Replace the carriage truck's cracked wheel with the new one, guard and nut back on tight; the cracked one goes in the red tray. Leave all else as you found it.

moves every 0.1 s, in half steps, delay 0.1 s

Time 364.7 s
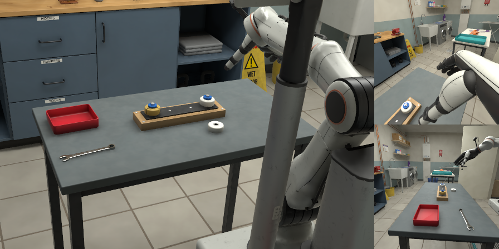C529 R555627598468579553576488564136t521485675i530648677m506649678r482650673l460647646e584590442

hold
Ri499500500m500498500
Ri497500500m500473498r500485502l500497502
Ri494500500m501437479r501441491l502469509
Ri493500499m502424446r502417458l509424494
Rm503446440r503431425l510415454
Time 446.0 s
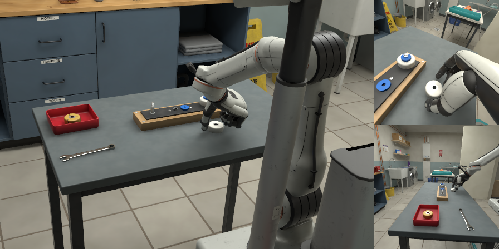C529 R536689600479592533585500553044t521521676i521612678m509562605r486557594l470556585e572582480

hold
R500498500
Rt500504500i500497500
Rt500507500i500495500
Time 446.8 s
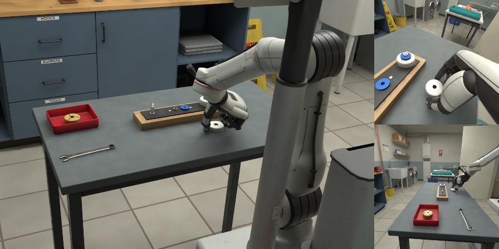C529 R536690600479592533585500553034t521528676i521606678m509562605r486557594l470556585e571582480

Rt500504500i500495500
Rt500504500i500495500
Rt500499500i500499500
Rt500505499i500494499m500500499r500500499l500500499
Rt501511498i501489498m500500495r500500496l501500496
Rt501515497i501486497
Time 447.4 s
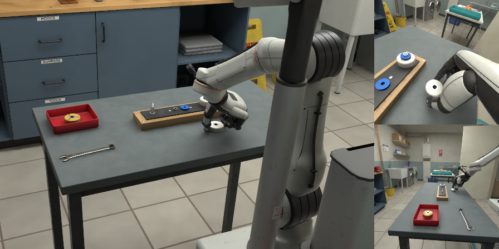C529 R536690600479592533585500553029t521531676i521601678m509562604r486557593l470556584e571582480

Rm500500495r500500496l501501496
Rt501515497i502485497m500500496r500500496l501501496
Rm500500496r500500496
Rm500500496r500501496l500501497
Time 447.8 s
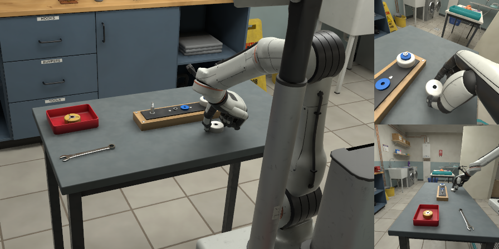C529 R536690600479592533585500553027t521532676i522600678m509562597r486557587l470557578e571582480

Rm500500496r500501496l500501497
R501496498m500500496r499501496l500501497
R501478498m500500496r499501496l500501497
R500456500
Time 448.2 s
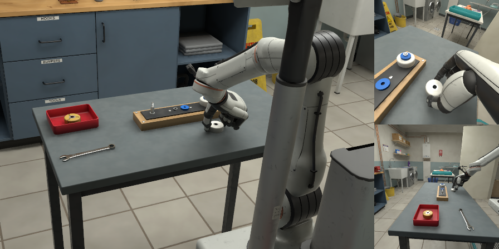C529 R536689599479592533585500553027t521532676i522600678m509562592r486558582l470558575e572582480

R499432502m500502498r500502498l500501498
R496422500
R482416501500496500500
R463422504500494500500m500500499r499502499
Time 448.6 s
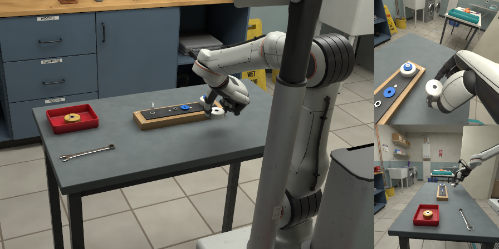C529 R535675600479592533585500553028t521532676i522600678m509564590r486559580l469559572e575582475

R432434510500488500500
R402452514500482500500
R383472514500480500500
R377490516500478500500
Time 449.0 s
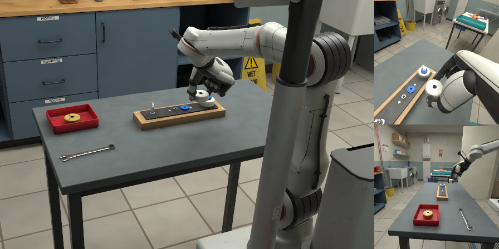C529 R518662602476592531579500562028t521532676i522600678m509564589r485561579l469559572e573582477

R375498515501478503500
R380500515501478503500
R401504511501480503500
R426510509501484503500
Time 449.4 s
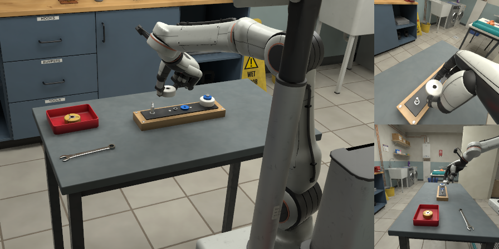C529 R491661605473592527568499573028t521532676i522600678m509564589r485561579l469559572e563583487

R452520505500490504500
R472528503500494504500
R490528502
R500524500
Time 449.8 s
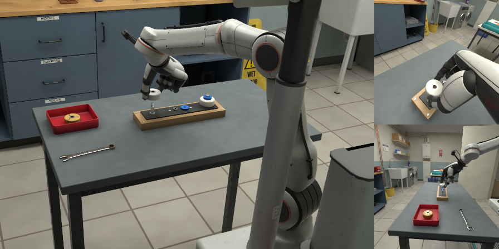C529 R481666606470592525564500577028t521532676i522600678m509564589r485561579l469559572e557585492

R503512497
hold
R503498499
hold
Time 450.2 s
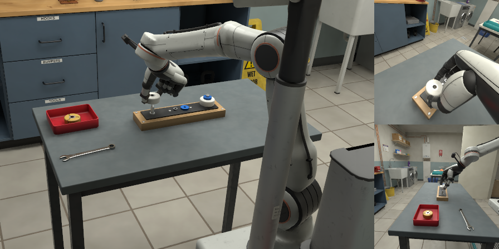C529 R481669606469592525563500577028t521532676i522600678m509564589r485561579l469559572e557585493

hold
hold
R503496499
R504496500
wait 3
R503510499
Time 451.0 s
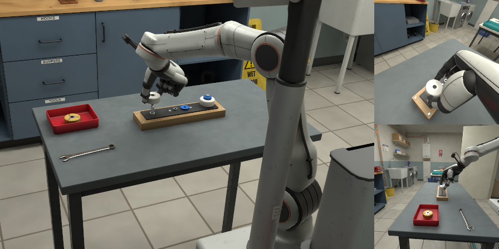C529 R481669606469592525564500577028t521532676i522600678m509564589r485561579l469559572e557585493

R503520499
R503524499
R503520499
R503518499
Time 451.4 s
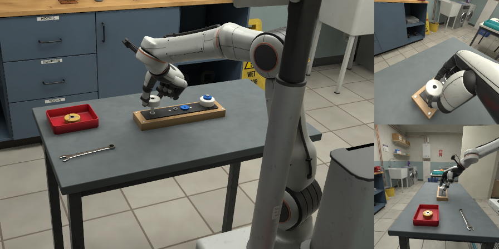C529 R481672606469592525563500577028t521532676i522600678m509564589r485561579l469559572e556585493

R503512499
R501504498
hold
R503498499
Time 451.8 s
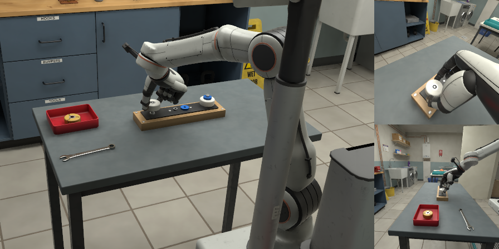C529 R482676606469592525564500577028t521532676i522600678m509564589r485561579l469559572e555586494

hold
R503500499
R503508499
R503518499
R503520499
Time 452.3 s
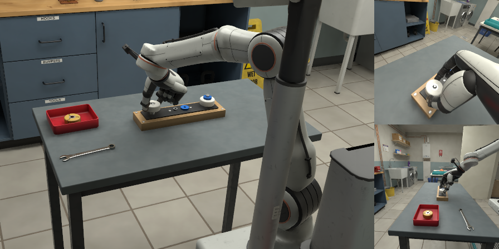C529 R482677606469592525564500577028t521532676i522600678m509564589r485561579l469559572e555586494

R501514498t501511498i501489498
R501506498t500504499i500496499
Rt500499500i500501500
Rt500499500i500501500
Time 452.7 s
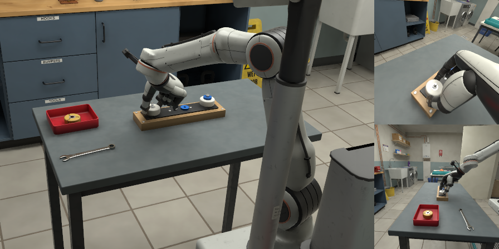C529 R481680606469592525564500577030t521531676i521602678m509564589r485561579l469559572e554586495

Rt500498500i500501500
R503500499t500498500i500502500
Rt500494500i500506500m500499503r500499502l500499502
Rt500493500i500508500m500499508
Ri500505500m500497510r500497508l501497507
Rm500499510r500498506l501499504
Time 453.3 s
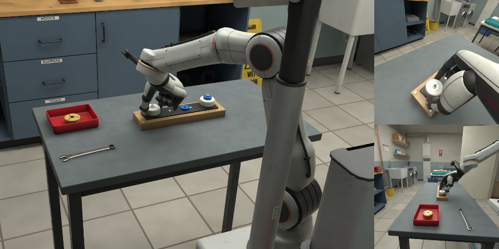C529 R481680606469592525564500577036t521527676i521607678m509563591r486560581l469559573e554586495

R503496499m500500508l501498507
R503488499r500500503l501499506
R503478499m500501503r500500503
R503466499r500500503
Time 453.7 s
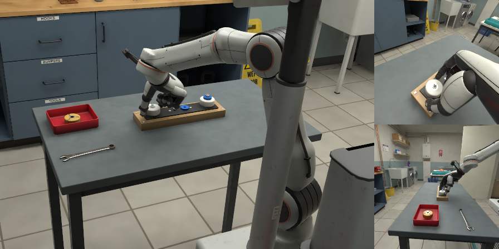C529 R482680606469592525564500577041t521523676i521610678m509562604r486558588l469556582e554586495

R503460499r500500503l501500501
R503466499r500500503
R500478500r500500503
R500484500
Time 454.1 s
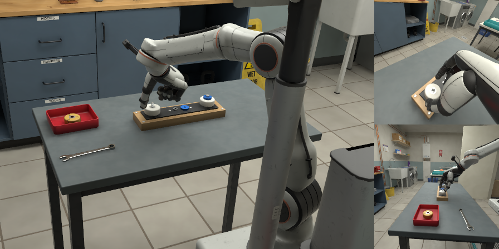C529 R482673606469592525564500577042t521523676i521610678m509562605r486558592l470556584e556585493

R503484499
hold
hold
hold
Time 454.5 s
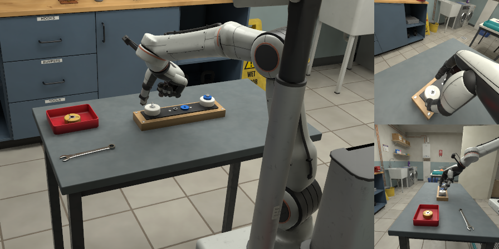C529 R482670606469592525564500577042t521523676i521610678m509562605r486557594l470556584e557585493

Rt500499501i500502501
Rt500491502i500511502
Rt500480502i500522501
Rt501475501i500531498
Rt500475498i500522497
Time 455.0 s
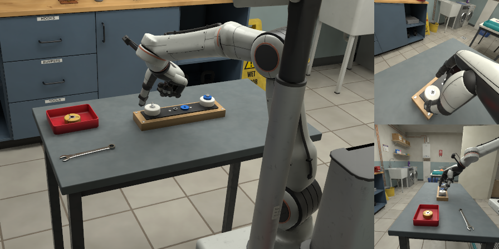C529 R482670606469592525564500577052t521517678i521618680m509562605r486557594l470556584e557585493

Rt500481497i500514497
hold
hold
hold
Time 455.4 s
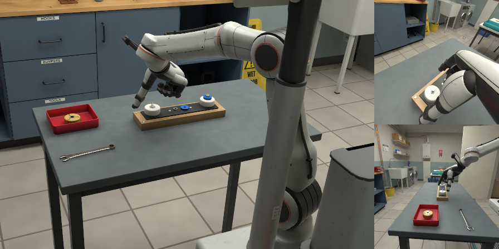C529 R482670606469592525564500577098t521486676i521648676m509562605r486557594l470556584e557585493

hold
R504498500499498497500t500505502i500495502
R508498501499496497500t500511502i500490502
R509498504499494497500t500511501i500489501
R512498503498494499500t500511500i500491499
